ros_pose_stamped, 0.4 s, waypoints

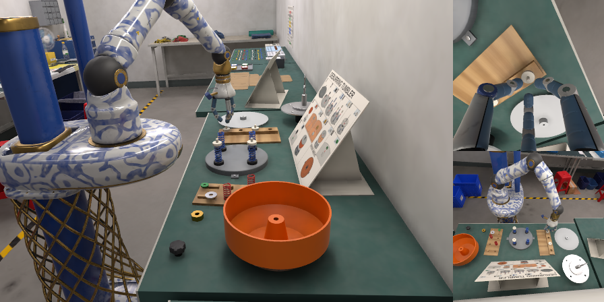R 332 429 75, 1 0 -100, -41 91 0, 24, tips 0 -20 147, 17 10 147, -17 10 147. Base. Camera 454 -873 506, -9 91 -40, 100 7 -6
pose: {position: {x: 0.3319, y: 0.4286, z: 0.0749}, orientation: {x: -0.208, y: 0.978, z: 0.001, w: 0.003}}
gripper: {position: 0.0236}
thumb: {thumb_x: 0.0000, thumb_y: -0.0197, thumb_z: 0.1466}
index: {index_x: 0.0169, index_y: 0.0103, index_z: 0.1471}
middle: {middle_x: -0.0171, middle_y: 0.0101, middle_z: 0.1466}
base: {forward: 0.0000, left: 0.0000, turn_left: 0.000}

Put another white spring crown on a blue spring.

pose: {position: {x: 0.3328, y: 0.4291, z: 0.0463}, orientation: {x: -0.208, y: 0.978, z: 0.001, w: 0.003}}
gripper: {position: 0.0237}
thumb: {thumb_x: 0.0000, thumb_y: -0.0195, thumb_z: 0.1469}
index: {index_x: 0.0170, index_y: 0.0104, index_z: 0.1471}
middle: {middle_x: -0.0172, middle_y: 0.0101, middle_z: 0.1466}
base: {forward: 0.0000, left: -0.0001, turn_left: 0.000}
